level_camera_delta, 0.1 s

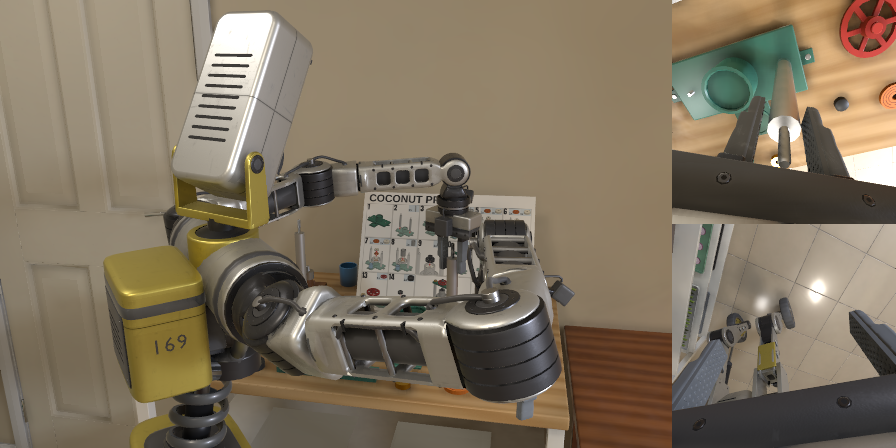R 205 505 837, 0 100 0, 37 0 -93, 110. L 230 535 1381, 0 100 0, 72 0 -69, 34. Base. Camera 720, -1 30 95, 100 3 0

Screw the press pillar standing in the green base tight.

L500500500500448500500 B500500500
